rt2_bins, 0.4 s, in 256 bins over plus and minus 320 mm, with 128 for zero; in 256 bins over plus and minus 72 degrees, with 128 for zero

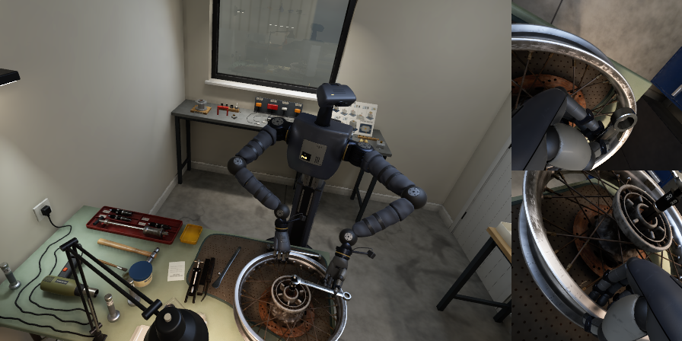R 485 49 100, -11 -7 -99, 81 57 -13, 17, tips 17 34 123, 21 65 125, 5 67 126, -13 64 122, -27 59 109. L 642 314 211, 99 0 -12, 12 -5 99, 0, tips 16 -38 123, 21 -52 126, 5 -52 125, -12 -52 121, -27 -47 108. Base. Camera 1414 244 1157, -78 -32 -54, -44 89 11

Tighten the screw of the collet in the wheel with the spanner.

0 128 128 127 128 128 128 251 128 129 127 128 127 128 128 127 128 128 128 128 128 128 128 136 128 128 128 129 115 255 128 128 128 128 128 128 128 128 128 128 128 128 128 128 128 128 128 128
